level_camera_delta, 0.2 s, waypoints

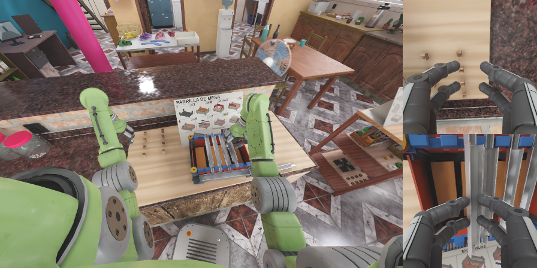R 160 569 389, -17 98 -5, -98 -18 -12, 10, tips 19 -7 142, 18 19 147, -18 18 147, -18 -8 142. L -386 555 403, 0 100 0, -99 0 -12, 29, tips 19 22 147, 18 -22 147, -18 -22 147, -18 23 146. Base. Camera 1669, 0 78 63, 100 0 0

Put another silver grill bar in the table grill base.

R504503500497500521490t500518490i500460476m500461476r500528484 L500500500500500500499t500500500i500500500m500500500r500499500 B500500500
